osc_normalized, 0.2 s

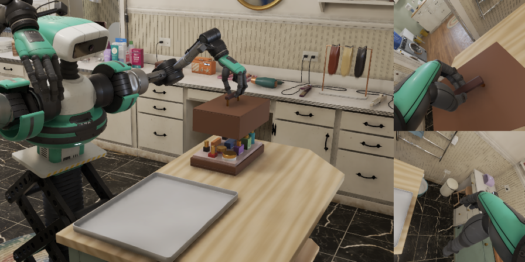R 464 -354 429, 0 0 -100, 98 -21 0, 96, tips 15 -12 123, 21 106 124, 4 106 125, -13 107 122, -28 104 102. L 430 441 265, 1 1 -100, -98 -18 -1, 12, tips 15 -34 124, 24 -61 125, 7 -61 125, -10 -42 56, -22 -41 51. Base. Camera 1370 -953 691, -59 74 -32, 78 63 1

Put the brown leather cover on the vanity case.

[0.000, 0.000, 0.000, 0.000, 0.000, 0.000, -1.00, 0.000, 0.000, 0.000, 0.000, 0.000, 0.000, 0.000, 0.000, 0.000, 0.000, 0.000, 0.000, 0.000, 0.000, 0.000, -0.046, -0.003, -0.090, 0.000, 0.000, 0.000, 1.00, 0.000, 0.000, 0.000, 0.000, 0.000, 0.000, 0.000, 0.000, 0.000, 0.000, 0.000, 0.000, 0.000, 0.000, 0.000, 0.000, 0.000, 0.000]
